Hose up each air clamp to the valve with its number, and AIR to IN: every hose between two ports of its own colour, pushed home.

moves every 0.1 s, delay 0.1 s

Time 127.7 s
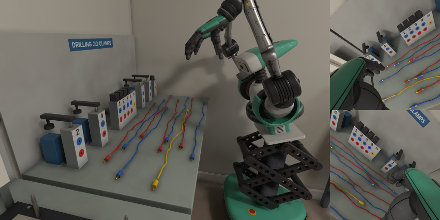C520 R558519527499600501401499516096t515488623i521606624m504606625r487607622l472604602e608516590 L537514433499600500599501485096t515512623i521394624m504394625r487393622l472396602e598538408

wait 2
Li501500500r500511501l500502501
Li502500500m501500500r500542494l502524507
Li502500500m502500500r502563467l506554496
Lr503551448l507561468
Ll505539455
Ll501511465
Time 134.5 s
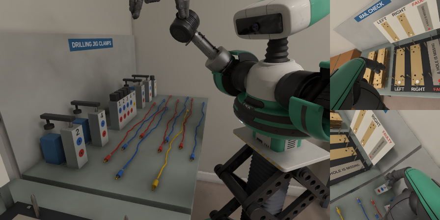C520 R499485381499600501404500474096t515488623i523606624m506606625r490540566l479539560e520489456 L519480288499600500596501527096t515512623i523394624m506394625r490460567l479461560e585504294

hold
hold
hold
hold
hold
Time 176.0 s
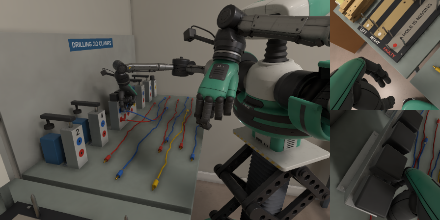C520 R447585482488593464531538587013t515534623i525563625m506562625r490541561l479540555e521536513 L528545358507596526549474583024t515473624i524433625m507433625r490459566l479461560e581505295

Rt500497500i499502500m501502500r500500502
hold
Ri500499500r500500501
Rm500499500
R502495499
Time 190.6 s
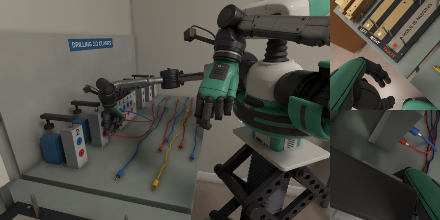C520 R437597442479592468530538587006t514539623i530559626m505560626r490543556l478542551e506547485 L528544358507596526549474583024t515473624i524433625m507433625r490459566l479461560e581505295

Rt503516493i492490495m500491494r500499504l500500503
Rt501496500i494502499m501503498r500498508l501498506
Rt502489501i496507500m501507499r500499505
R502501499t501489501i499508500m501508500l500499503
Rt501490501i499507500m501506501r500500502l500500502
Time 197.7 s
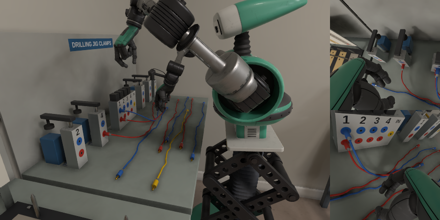C520 R495581471493598480455515588024t515527624i523567625m506567625r490540566l479539559e534512538 L465522451519596519584474548024t515473624i524433625m507433625r490459566l479461560e504490375

R500506476502481502500
R500506477502482503500
R500506477503482503500
R500506477503481503500
R500507477503481503500
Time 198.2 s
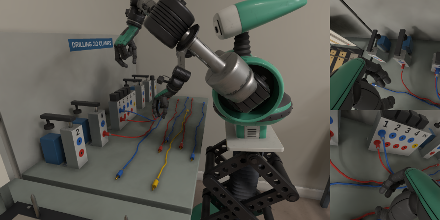C520 R495585459495599484428508569024t515527624i523567625m506567625r490540566l479539559e529511531 L465522451519596519584474548024t515473624i524433625m507433625r490459566l479461560e504490376

R501508477502481502500
R501509478502481502500
R500509478502481503500
R500510478503481503500
R500510479503481502500
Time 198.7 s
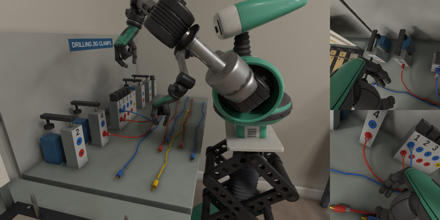C520 R496589447496599487408502540024t515527624i523567625m506567625r490540566l479539559e525512525 L465522451519596519584474548024t515473624i524433625m507433625r490459566l479461560e504490376

R500511479502481502500
R500510480502483503500
R501507488501489502500
hold
hold
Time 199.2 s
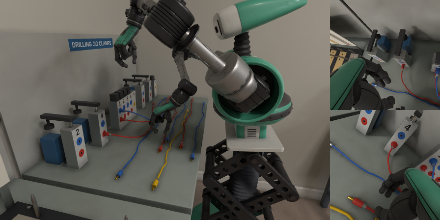C520 R496594439496599490401497513024t515527624i523567625m506567625r490540566l479539559e522514519 L465522451519596519584474548024t515473624i524433625m507433625r490459566l479461560e504490376

hold
R500499500
hold
R500499499
hold
R500499500
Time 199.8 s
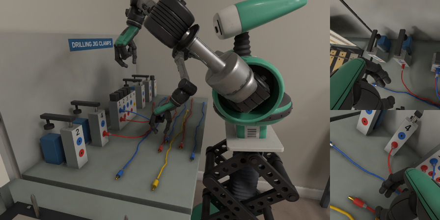C520 R496594439496599489401497514024t515527624i523567625m506567625r490540566l479539559e522514520 L465522451519596519584474548024t515473624i524433625m507433625r490459566l479461560e504490376

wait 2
R501514490499502500500
R502528481497503501500
R502532482497502501500
R501525489
R501518496
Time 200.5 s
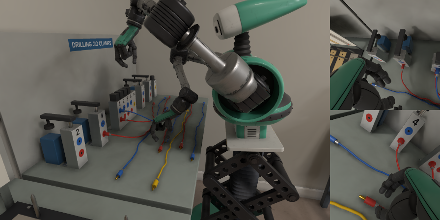C520 R497603433495599487401497516024t515527624i523567625m506567625r490540566l479539559e518520513 L465522451519596519584474548024t515473624i524433625m507433625r490459566l479461560e504490376

R501513499
R501509500
R500507500
R500504500
hold
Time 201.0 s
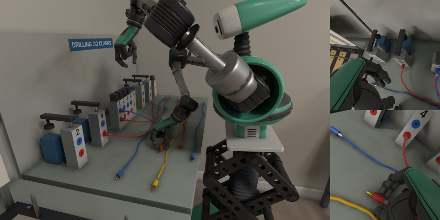C520 R497610432495599486401497517024t515527624i523567625m506567625r490540566l479539559e517524510 L465522451519596519584474548024t515473624i524433625m507433625r490459566l479461560e504490376

hold
R500502500t500502500i500498500m500498500
R501503500t500504500i500495500m500496500
hold
Rt500505500i500495500m500496500
Rt500505500i500495500m500496501
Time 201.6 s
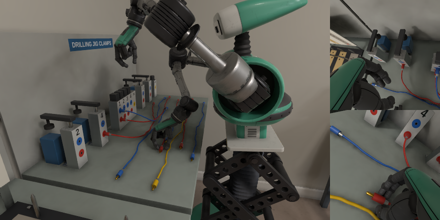C520 R497610432495599486401497516019t515529624i523562625m506563625r490540566l479539559e517524510 L465522451519596519584474548024t515473624i524433625m507433625r490459566l479461560e504490376

Ri500495500m500496501
Rt500506500i500495500m500496501
R500503500499500500500t500501500i500499500m500495501
R500500501496500501500m500495500
R501496501492500501500t500505499i500497499m500499500
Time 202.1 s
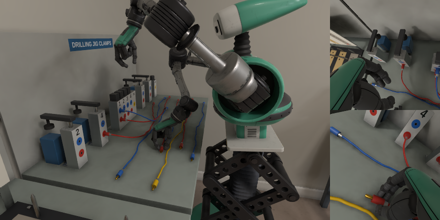C520 R497610432495599485401497517012t515530625i524558626m506557626r490540566l479539559e517524510 L465522451519596519584474548024t515473624i524433625m507433625r490459566l479461560e504490375

R501490502487500502500t501517495i499492497m500496497r500500498l500500499
R500484503483500503500t502526491i498488496m499492495r500500497l500500497
R500483506482500504500t503524492m499491495l501500497e515501534
R498483509482501504500t503522492r500500497e518503536
R495484513484504503500t503522492r500500497l501501498e519504533
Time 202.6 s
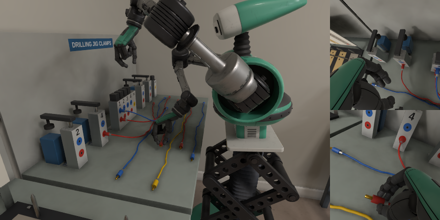C520 R497603433491591460402497517009t514533625i524557626m506557625r490540563l479539557e521525523 L465522451519596519584474548024t515473624i524433625m507433625r490459566l479461560e504490375

R491484517487507501500t503523491i497488495m499490495l500500498
R489485521491512498500r500500497l500500498
R486485524495516496500t503524491i497487495l500500498
R485487526496518495500m500489495r500501497l500501498
R485487526497518495500t503525491l500501498
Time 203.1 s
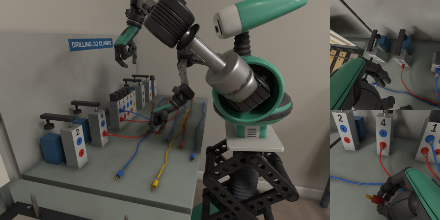C520 R491595442483583447407504537009t514534625i524558626m505557625r490540559l479540554e529525537 L465522451519596519584474548024t515473624i524433625m507433625r490459566l479461560e504490375

R485487527497518495500t504525490i497486495r500501498l500501498
R485487527497519495500t504526490m499488494r500501498
R486486526497519495500l500501499
R488485526497518495500t504527489i497485494r499501499
R490483526497518495500t504528489m499487494r499502499
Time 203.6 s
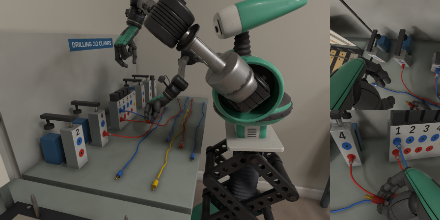C520 R482588456473582450425515565009t514534625i523558626m506557625r490541556l478541551e535523542 L465522451519596519584474548024t515473624i524433625m507433625r490459566l479461560e504490375

R493481526497518495500
R497481526497518496500t504529488i498484493m500487493
R499482527497518496500e511490507
R499487529497518495500t504530487i497483493m500486493
R500492531497518495500
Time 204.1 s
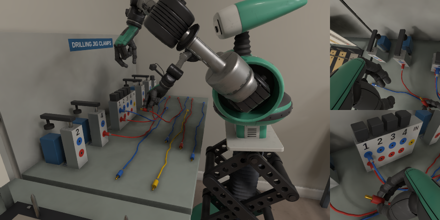C520 R479579470464582455452525584008t514534625i525557626m507557625r490543556l478542551e540519547 L465522451519596519584474548024t515473624i524433625m507433625r490459566l479461560e504490375

R502498532496518495500
R503501532496518495500
R503507531497518495500t504527489i498485494m498487493
R502513528497518495500t503523492i498487496m498490495
R500520523497518495500
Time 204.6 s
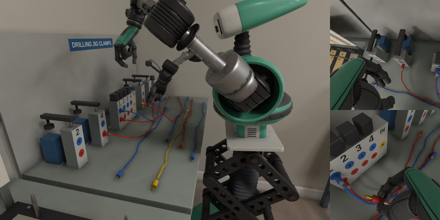C520 R479579487458583463484534593008t514534625i524557626m507557626r490543556l478542551e546520552 L465522451519596519584474548024t515473624i524433625m507433625r490459566l479461560e504490375

R498525520497518495500
R495528517498518495500m499489495e491509496
R491527516497517495500e490508495
R482526516498513496500t503525491i498486495m499488495e488508493
R473525517499507498500i498485494m500488494
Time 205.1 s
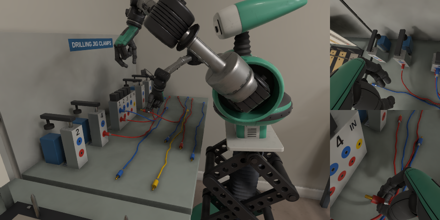C520 R475593497455585472517539591008t514534625i524558627m506557626r490543556l478542551e544525552 L465522451519596519584474548024t515473624i524433625m507433625r490459566l479461560e504490375

R470519514500503500500t504528489i497484494m500487493
R475513509t504531487i496483493m499485492
R484505504t504532486i495483493
hold
hold
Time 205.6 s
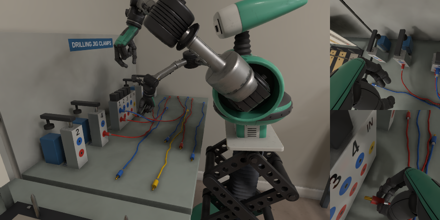C520 R463600502455585473521539590007t514534625i525556626m506557626r490543556l478542551e539529548 L464522451519596519584474548024t515473624i524433625m507433625r490459566l479461560e504490375

hold
hold
R495497505
R490495509
R488496508
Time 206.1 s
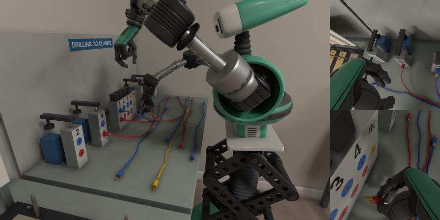C520 R462600504455585474521539590007t513534625i524556626m506557626r490543556l478542551e539529547 L465522451519596519584474548024t515473624i524433625m507433625r490459566l479461560e504490375

R490498505
R492500502
R494500501
R496500501
R497499501
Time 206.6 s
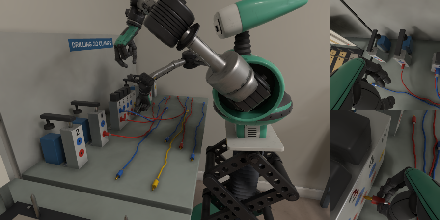C520 R457599505455585473521539590007t513534625i524556626m506557626r490543556l478542551e537529546 L465522451519596519584474548024t515473624i524433625m507433625r490459566l479461560e504490375

hold
hold
R500500500
hold
hold
hold
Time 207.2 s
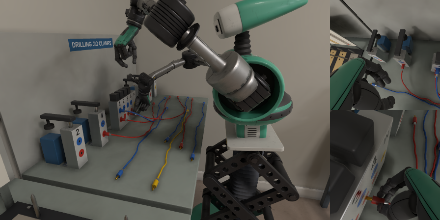C520 R456599506455585473521539590007t513534625i524556626m506557626r490543556l478542551e537529546 L465522451519596519584474548024t515473624i524433625m507433625r490459566l479461560e504490375

R498498500498503496500
R496496499497506491500
R493495498496507489500
R492495499496507491500
R493496499498504494500
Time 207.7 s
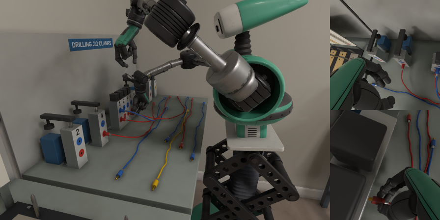C520 R455598505464589473533539586007t512535625i524556626m505557626r490543556l478542551e534529543 L465522451519596519584474548024t515473624i524433625m507433625r490459566l479461560e504490375

R495497500499502498500
hold
R497499500500500501500
R496499500
R495498500500502500500
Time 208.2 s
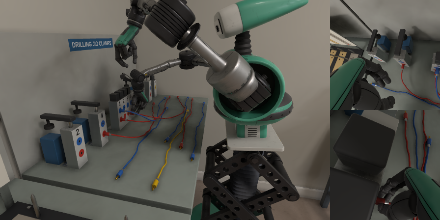C520 R455598505466590473537539585007t512535624i524556626m505557626r490543556l478542551e532529540 L465522451519596519584474548024t515473624i524433625m507433625r490459566l479461560e504490375

R493498499
R494498500500499502500
R495498502501496504500
R497499502501497502500
R499500500500500500500
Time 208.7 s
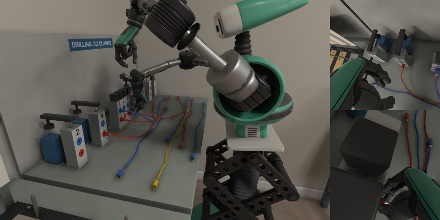C520 R454597505465590473535539585007t512535624i524556626m505557626r490543556l478542551e531529540 L465522451519596519584474548024t515473624i524433625m507433625r490459566l479461560e504490375

R499500499
hold
hold
R499499500500500500500
hold
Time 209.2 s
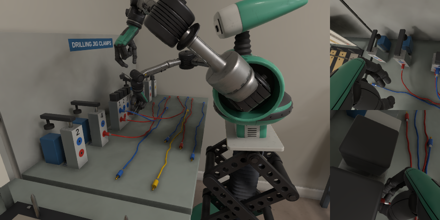C520 R454598505466590473536539585007t513535624i524556626m505557626r490543556l478542551e531530540 L465522451519596519584474548024t515473624i524433625m507433625r490459566l479461560e504490375

Rt506530487
Rt505522491i498490495m500490494r500499502l500500501
Rt503506497i499501498m501500497r500499504l500499503
Rt502495500i500508499m501507499r501497507l501497506
Rt502493500i499509499m500507499r500498508l501498507
Rt502492501i500508500m500507500
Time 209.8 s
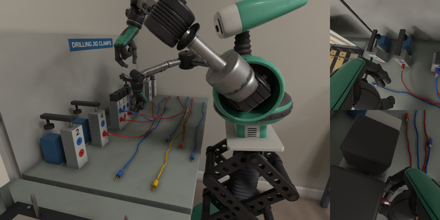C520 R454598505466590473536539585011t514534624i524559625m506560625r490541560l478540554e531530540 L465522451519596519584474548024t515473624i524433625m507433625r490459566l479461560e504490375

Rt501496500i500504500l500500502
Rt500499500i500500501m500501500l500500501
Rm500499500
R501501499499497497500i500499500
R501502498498493494500
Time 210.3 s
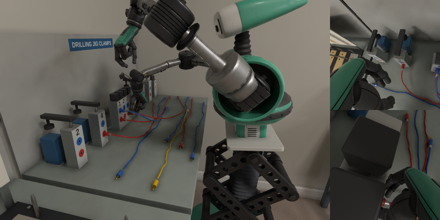C520 R454597505466590473536539585023t515528624i524566626m506566625r490540566l478539559e531529540 L465522451519596519584474548024t515473624i524433625m507433625r490459566l479461560e504490375

R500502498498491493500
R500502498498491493500
R501502498
R501501499499498498500
hold
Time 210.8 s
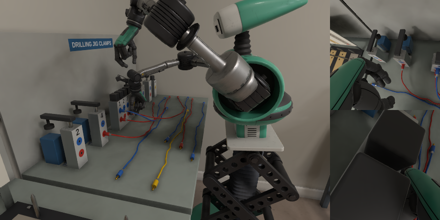C520 R454599504479592467529538588023t515528624i524565625m506566625r490540566l478539559e530530538 L465522451519596519584474548024t515473624i524433625m507433625r490459566l479461560e504490375

hold
Rt500502500i500498500m500498500
Rt500505500i500496500m500496500
Ri500496500
Rt500504500i500495500m500496500
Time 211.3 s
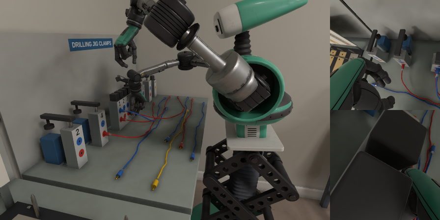C520 R455599504480592467529538588017t515531624i524563625m506563625r490540566l478539559e530530538 L465522451519596519584474548024t515473624i524433625m507433625r490459566l479461560e504490375

Rt500504500i500495500m500496500
Rt500504500i499500500m500496500
Rt500499500i500501500m500496501
Rt500502499i500497499m500501500
Rt501512496i499492498m500496497r500500499l501500499
